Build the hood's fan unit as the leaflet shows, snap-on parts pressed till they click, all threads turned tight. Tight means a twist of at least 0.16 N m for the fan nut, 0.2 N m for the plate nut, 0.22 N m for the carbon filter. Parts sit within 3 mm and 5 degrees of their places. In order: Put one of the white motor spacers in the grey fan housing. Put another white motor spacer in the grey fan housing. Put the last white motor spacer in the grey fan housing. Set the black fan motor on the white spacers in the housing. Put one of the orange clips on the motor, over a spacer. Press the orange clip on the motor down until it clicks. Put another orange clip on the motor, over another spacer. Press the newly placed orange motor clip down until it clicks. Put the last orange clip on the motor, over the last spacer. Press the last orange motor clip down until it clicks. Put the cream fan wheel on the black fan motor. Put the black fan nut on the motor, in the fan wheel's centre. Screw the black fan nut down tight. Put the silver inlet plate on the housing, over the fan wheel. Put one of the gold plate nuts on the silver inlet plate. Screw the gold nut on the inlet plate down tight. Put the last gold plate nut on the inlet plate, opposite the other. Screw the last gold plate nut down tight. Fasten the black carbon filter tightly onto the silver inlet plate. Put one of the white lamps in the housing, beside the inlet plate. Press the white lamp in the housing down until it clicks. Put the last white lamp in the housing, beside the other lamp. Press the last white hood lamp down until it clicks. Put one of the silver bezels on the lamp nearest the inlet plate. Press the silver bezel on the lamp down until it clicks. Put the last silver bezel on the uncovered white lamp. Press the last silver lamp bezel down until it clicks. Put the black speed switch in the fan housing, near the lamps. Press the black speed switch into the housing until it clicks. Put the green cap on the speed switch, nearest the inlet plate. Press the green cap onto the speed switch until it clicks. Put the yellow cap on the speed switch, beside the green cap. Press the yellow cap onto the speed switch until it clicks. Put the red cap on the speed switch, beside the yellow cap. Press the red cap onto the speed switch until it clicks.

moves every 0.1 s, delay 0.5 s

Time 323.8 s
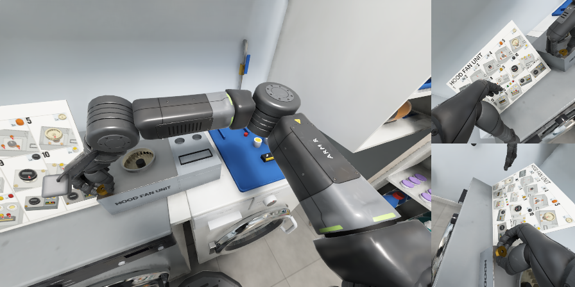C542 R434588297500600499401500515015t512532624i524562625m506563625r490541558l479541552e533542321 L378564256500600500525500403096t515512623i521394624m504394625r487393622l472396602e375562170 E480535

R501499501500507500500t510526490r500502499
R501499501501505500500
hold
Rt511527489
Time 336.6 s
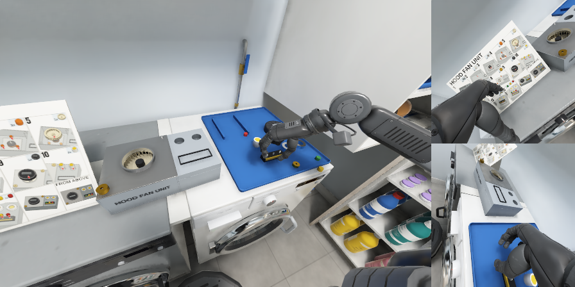C542 R558590332499600500407499536032t515524624i524570625m506570625r490540566l479539560e631558270 L378564256500600500525500403096t515512623i521394624m504394625r487393622l472396602e375561170 E480535

R522514507
R512518504500499500500
R505518502
R502515502
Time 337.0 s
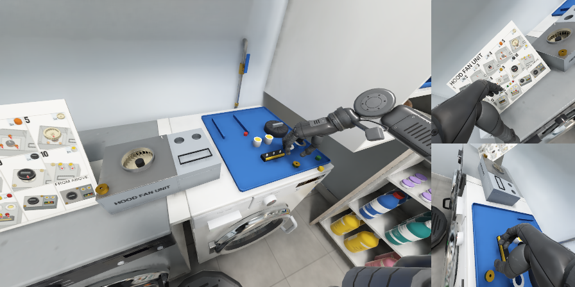C542 R579592338499600500405500531032t515524624i524570625m506570625r490540566l479539560e632559265 L378563256500600500525500403096t515512623i521394624m504394625r487393622l472396602e375561170 E480535

R499510501
R499506500
R499503500
hold
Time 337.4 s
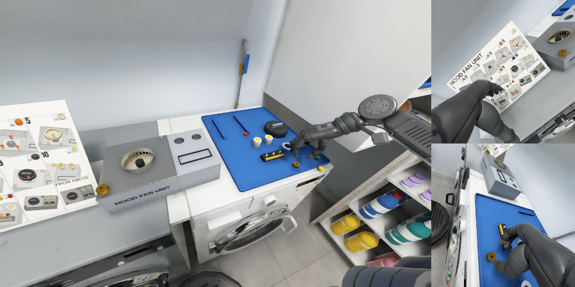C542 R585598340499600499405499530032t515524624i524570625m506570625r490540566l479539560e633560264 L378564256500600500525500403096t515512623i521394624m504394625r487393622l472396602e375561170 E480535

hold
hold
hold
hold
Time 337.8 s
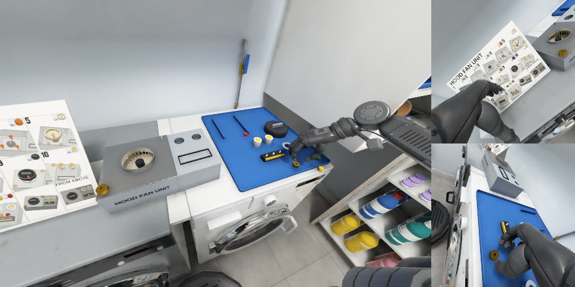C542 R585601340499600500405500530032t515524624i524570625m506570625r490540566l479539560e633560264 L378564256500600500525500403096t515512623i521394624m504394625r487393622l472396602e375561170 E480535

R499499501
hold
hold
R499500501
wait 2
R499505501
R499510501
R499515500
R499516500
R500514500
R500510501t500503500i500498500m500498500
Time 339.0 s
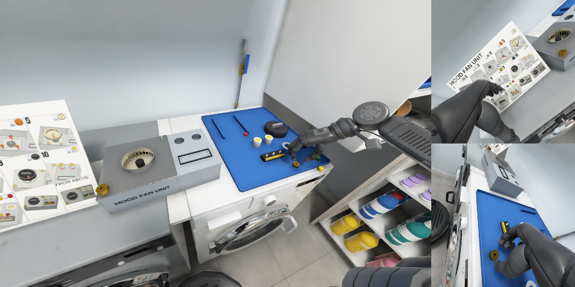C542 R585602340499600500405500530032t515524624i524570625m506570625r490540566l479539560e633560264 L378564256500600500525500403096t515512623i521394624m504394625r487393622l472396602e375561170 E480535

R500506501t500505500i500495500m500496500
R499504500
Rt500504500i500495500m500496500
Rt500504500i500495500m500496500
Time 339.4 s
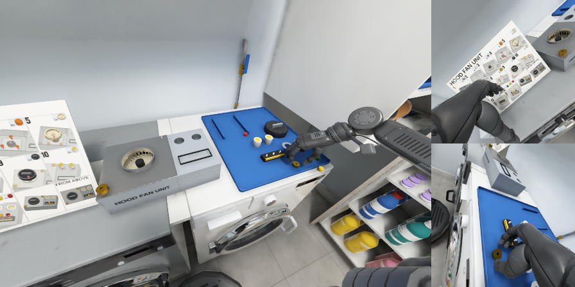C542 R585607340499600500405500530032t515524624i524570625m506570625r490540566l479539560e633560264 L378564256500600500525500403096t515512623i521394624m504394625r487393622l472396602e375561170 E480535

Rt500499500i500495500m500496500
Ri500501500m500496500
R500500501t501503499i500498499m500501500
Rt501509498i499497499m500500499r500500499l500500499
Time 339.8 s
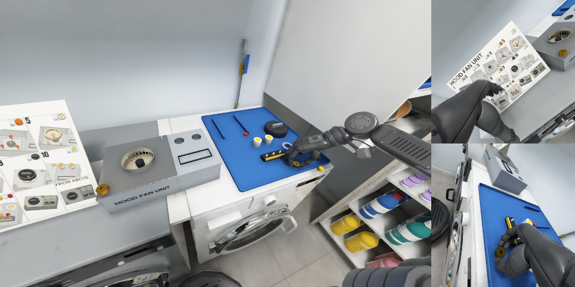C542 R585610340499600500405500530023t515528624i524566625m506567625r490540566l479539560e633560264 L378564256500600500525500403096t515512623i521394624m504394625r487393622l472396602e375561170 E480535

Rr500500497l500500497
Rt501506499i499496499m500498499l501500497
Rr500500497
R499496500r500500497l501501497
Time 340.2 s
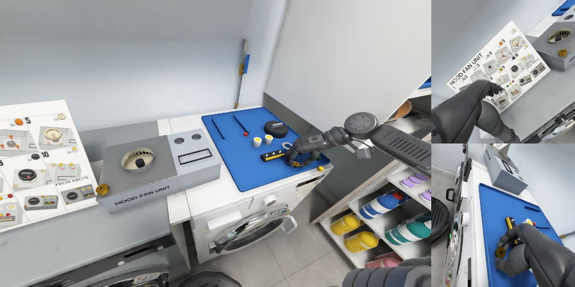C542 R585610340499600500405500530021t514527624i524564626m506562625r490540566l479539560e633560264 L378564256500600500525500403096t515512623i521394624m504394625r487393622l472396602e375561170 E480535

R498490500t501506499
R493486501500498500500i500495499r500500497
R486486502500497500500r500501498l500501498
R473487503500494500500
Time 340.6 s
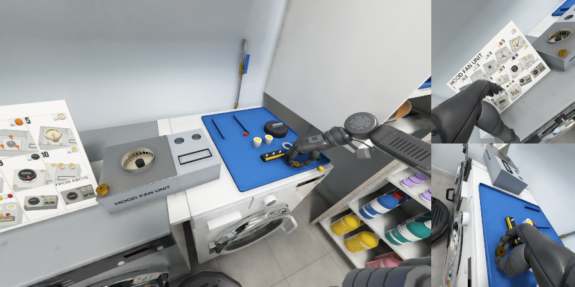C542 R585610340499600500405500530019t515530624i524564626m506564625r490540563l479539557e633560264 L378564256500600500525500403096t515512623i521394624m504394625r487393622l472396602e375561170 E480535

R461487504500491499500r499501498
R450487504500488500500t501507498l500501499
R444485505500487500500r500501498
R440485505500487500500
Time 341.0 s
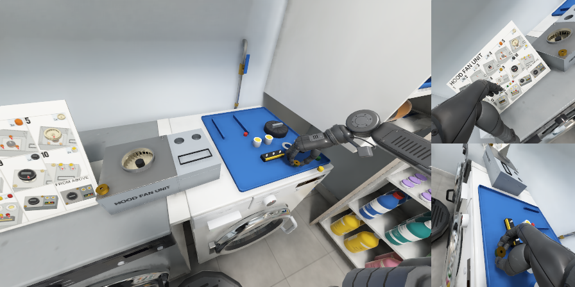C542 R583607340499600500404499528019t515530624i524564626m506563625r490540560l479540554e632560265 L378564256500600500525500403096t515512623i521394624m504394625r487393622l472396602e374561170 E480535

R439484505500486500500
R440484505500486500500i498494498m500497499e474490543
R440484505500486501500t501507498r499501499l500500499e469487544
R440483504500486501500t501508498
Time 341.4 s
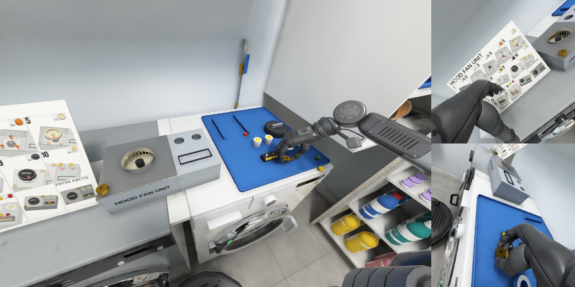C542 R568602342500600500401500516019t515530624i524563626m506563624r490541558l479541552e628558276 L378564256500600500525500403096t515512623i521394624m504394625r487393622l472396602e375561170 E480535

R440484504500486500500m500498500
R440483504500486500500
R439484505500486500500
R440484505500487501500e448488535
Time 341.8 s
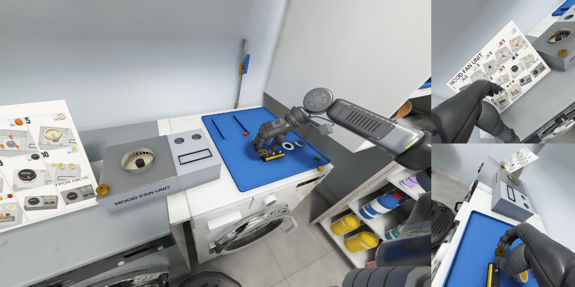C542 R545596344500600500400500498019t515530624i524563625m506563624r490542557l479541552e618555293 L378564256500600500525500403096t515512623i521394624m504394625r487393622l472396602e375561170 E480535

R441484504501487501500e447488530
R440484504501486501500e442488527
R441485504501486500500e439490523
R440484504500486500500e434490519
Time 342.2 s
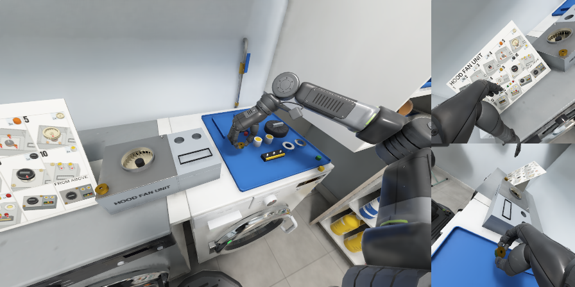C543 R522589345500600499402500479019t515529624i523563625m506563625r490543556l478541551e602550309 L378563255500600500525500403096t515512623i521394624m504394625r487393622l472396602e375561170 E480535

R441484504500486500500e430490514
R441484504500486501500
R441483505501486501500
R447485504501488501500
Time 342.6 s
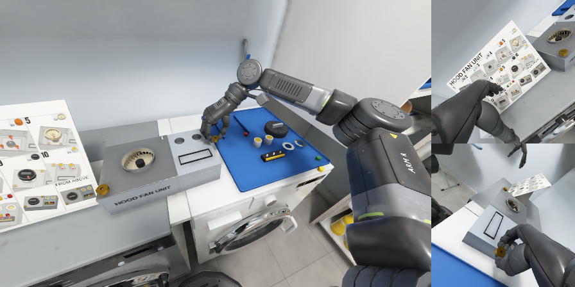C542 R498584347500600499408500461019t515529624i523563625m506563625r490543556l478541551e580546320 L378564256500600500525500403096t515512623i521394624m504394625r487393622l472396602e375561170 E480535

R454488503501490500500
R466495502501492500500
R477505501501494500500
R488513501
